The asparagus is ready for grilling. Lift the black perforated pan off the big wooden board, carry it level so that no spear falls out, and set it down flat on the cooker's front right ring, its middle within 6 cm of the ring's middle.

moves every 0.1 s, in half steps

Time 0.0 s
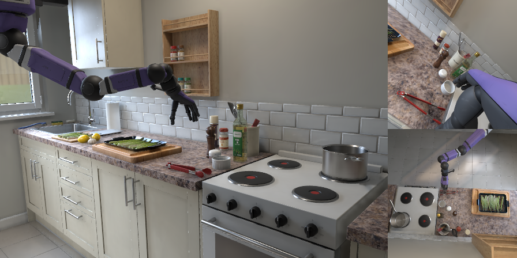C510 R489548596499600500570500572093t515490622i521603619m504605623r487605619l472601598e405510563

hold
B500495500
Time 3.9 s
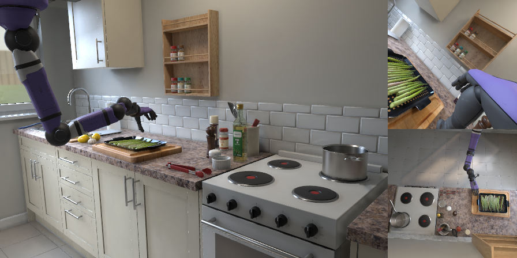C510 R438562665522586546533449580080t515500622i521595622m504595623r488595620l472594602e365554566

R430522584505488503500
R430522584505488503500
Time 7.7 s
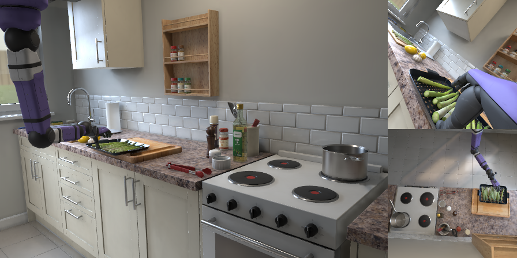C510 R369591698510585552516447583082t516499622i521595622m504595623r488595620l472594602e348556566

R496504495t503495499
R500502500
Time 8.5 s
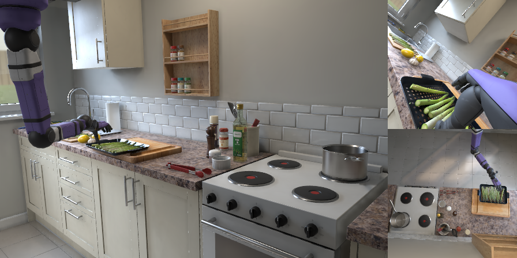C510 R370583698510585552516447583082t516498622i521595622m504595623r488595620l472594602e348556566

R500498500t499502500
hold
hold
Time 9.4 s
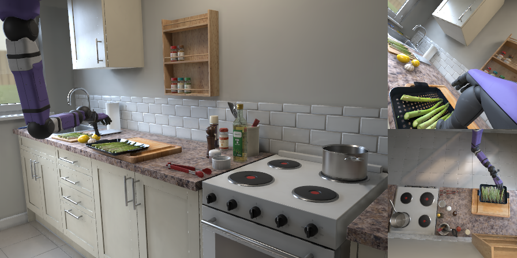C510 R370570698510585552516447583080t515500622i521595622m504595623r488595620l472594602e348547566

R500460500e500456500
R500470500e500456500
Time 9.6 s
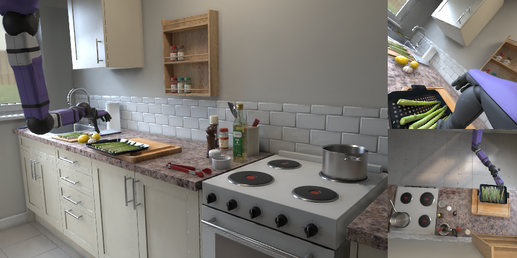C510 R369566698510585552516447583080t515500622i521595622m504595623r488595620l472594602e348543566

R500486500e500472500
hold
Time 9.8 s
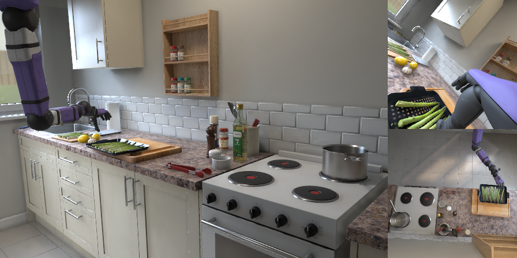C510 R369565699510585552516447583080t515500622i521595622m504595623r488595620l472594602e348539566

hold
hold
hold
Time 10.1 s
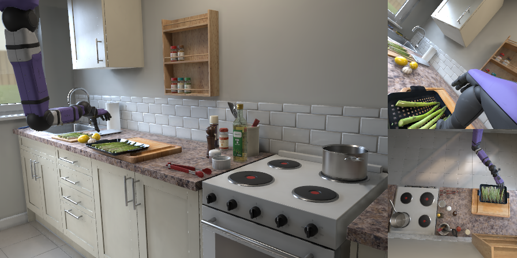C510 R369565698510585552516447583080t515500622i521595622m504595623r488595620l472594602e348539566

R496500495499500496500t500496500i500504499m500504500r500505500l500503498
R492500488498498489500t500490500i500509497m500510500r500508500l500507496
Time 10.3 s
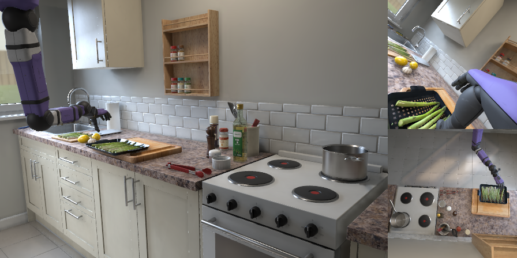C510 R369565698511585552516447583082t515499622i521596621m504596623r488597620l472595602e348539565

R487502479497494479500
R485502471495492470500
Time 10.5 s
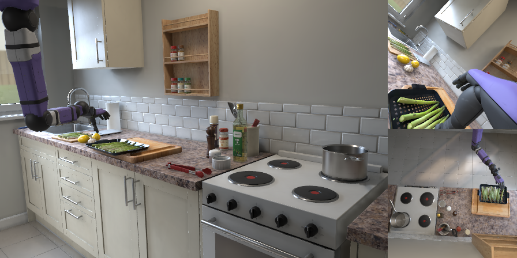C510 R368565696516584551510447584093t515492622i521602619m504603623r488603620l472600599e348539563

R480504467492490467500r500503500
R480506467491488465500
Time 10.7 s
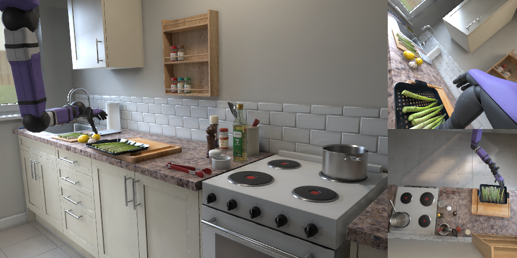C510 R366566693524583550501448586093t515490622i521604619m504605623r487604620l472601598e347540560

R482508470490488464500
R482510470490490464500
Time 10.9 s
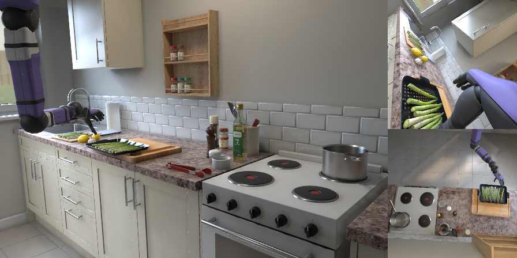C510 R365567689532581548490452587093t515490622i521604619m504605623r487606620l472601598e346540557

R485510473488490465500
R486514472487488466500
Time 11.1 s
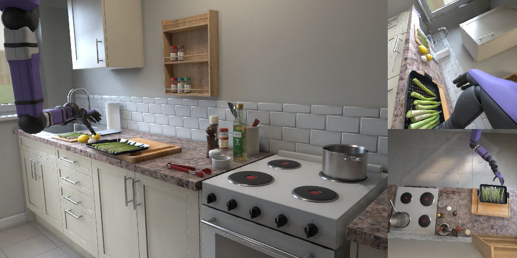C510 R363568686541578546481457588093t515490622i521604619m504605623r487606620l472601598e346540555

R488514474487488466500
R488514476488488465500
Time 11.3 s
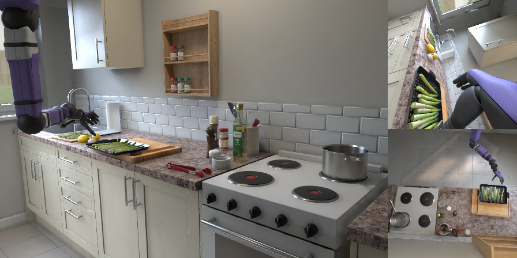C510 R363569684546576545474463589093t515490622i521604619m504605623r487606620l472601598e346540553

R489516478487488466500
R492516478487488466500
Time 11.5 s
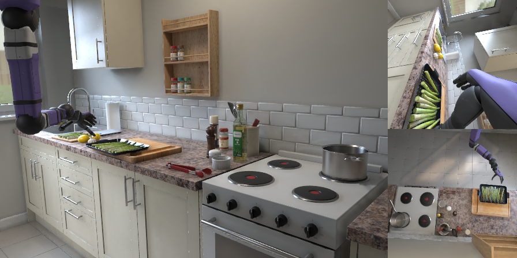C510 R362570682554572544466470589093t515490622i521604619m504605623r487606620l472601598e346540551

R491516481485488468500
R493518482485488468500
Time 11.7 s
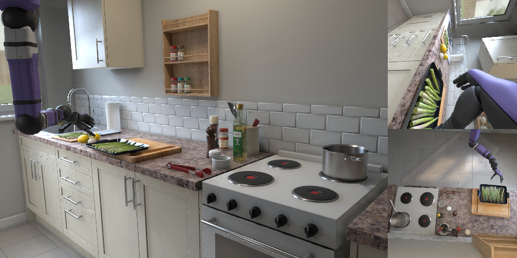C510 R361572679562566543457482589093t515490622i521604619m504605623r487606620l472601598e346540550

R494518484484488466500
R496520483484488466500
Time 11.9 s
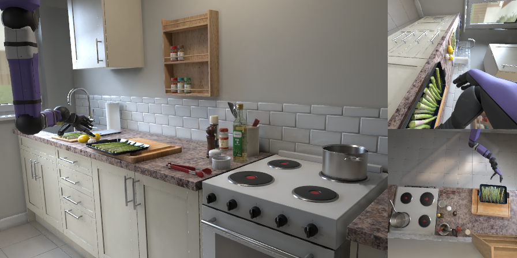C510 R360574677567560543452492587093t515490622i521604619m504605623r487606620l472601598e347540550

R495520485485488468500
R495520485484488469500
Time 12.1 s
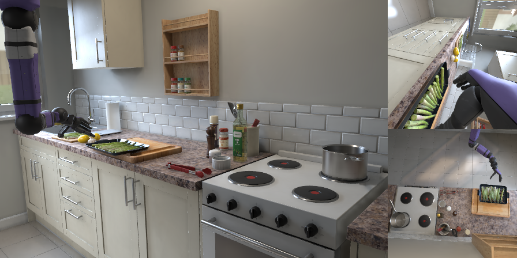C510 R360576675572554543448503585093t515490622i521604619m504605623r487606620l472601598e347540550

R497520487483488468500
R498518489483490468500
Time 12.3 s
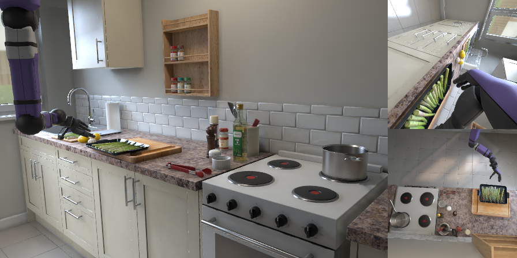C510 R360577674576548543445514582093t515490622i521604619m504605623r487606620l472601598e347540550

R499520490483490468500
R501520492481488469500
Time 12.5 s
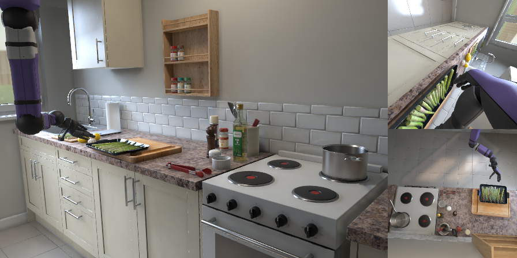C510 R360579673580542543444526579093t515490622i521604619m504605623r487606620l472601598e347540551

R502520493481488469500
R502518493481488469500
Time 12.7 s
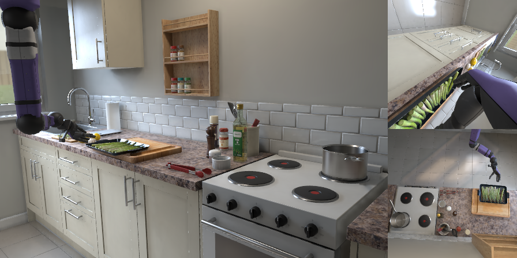C510 R360581672582537544444535575093t515490622i521604619m504605623r487606620l472601598e346540552

R502518493479490470500
R503518495479490470500
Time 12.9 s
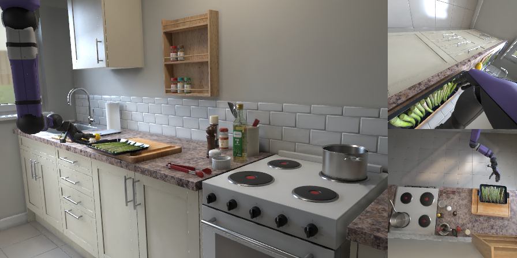C510 R361583671584529545446549568093t515490622i521604619m504605623r487606620l472601598e346540554

R503518497479490470500
R506518498479490470500
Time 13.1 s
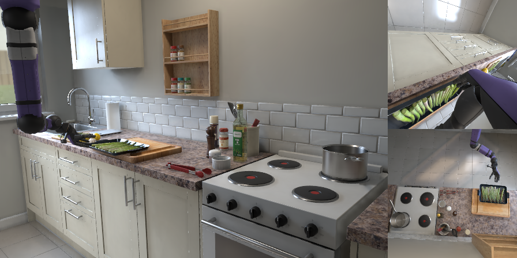C510 R361584671585523547450560562093t515490622i521604619m504605623r487606620l472601598e345540556

R506518498478488471500
R506516498478490471500
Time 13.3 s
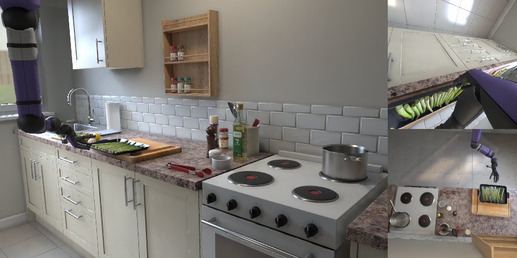C510 R362586671585518549454570555093t515490622i521604619m504605623r487606620l472601598e344540558

R506516500478490471500
R506516500476490473500
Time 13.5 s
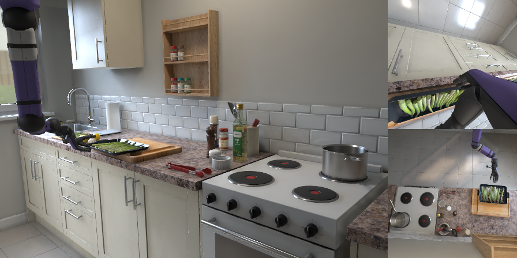C510 R362587671585514550458576550093t515490622i521604619m504605623r487606620l472601598e343540560

R508514501474490473500
R508514503474492473500
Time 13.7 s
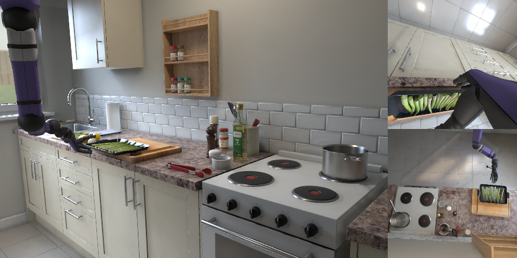C510 R363589671584509553466586539093t515490622i521604619m504605623r487606620l472601598e342539563

R507512505475492474500
R508512503475492474500
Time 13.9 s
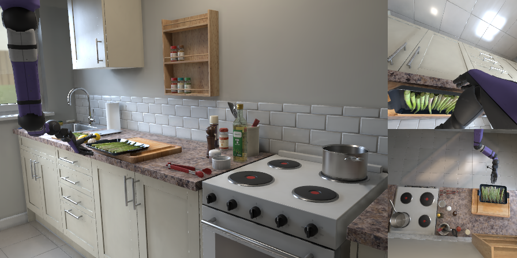C510 R364590672583506555474592529093t515490622i521604619m504605623r487606620l472601598e340539566

R510510505472492474500
R509508508473492475500
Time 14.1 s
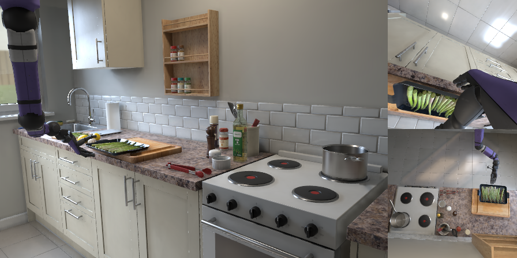C510 R365591672582503557483597519093t515490622i521604619m504605623r487606620l472601598e338538570

R509506508475494477500
R510508505473494478500
